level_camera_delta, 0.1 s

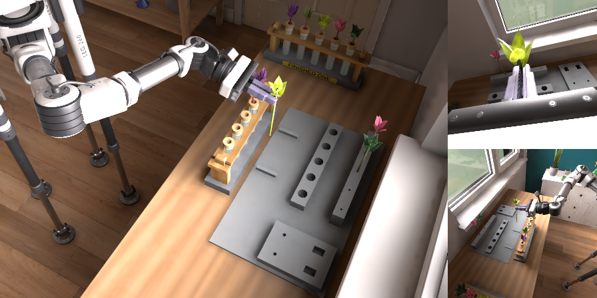R 129 806 761, 86 24 -44, -46 0 -89, 5. Base. Camera 1880, 1 80 60, 100 -1 0

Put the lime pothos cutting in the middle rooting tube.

R468491539500500500502 B500500500
